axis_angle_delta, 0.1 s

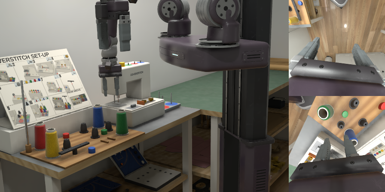R 290 -367 177, -1 0 -100, 100 -6 -1, 39. L 374 181 433, 0 0 -100, -40 92 0, 94. Base. Camera 582 1254 537, -26 -94 -23, -96 27 -3

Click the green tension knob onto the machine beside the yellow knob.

right position: 2.3 2.0 -4.4; rotation: 0.01 -0.04 -1.00 9.5
left position: 0.0 0.0 0.0; rotation: -0.66 0.75 0.04 0.1
base: 0.0 0.0 0.0
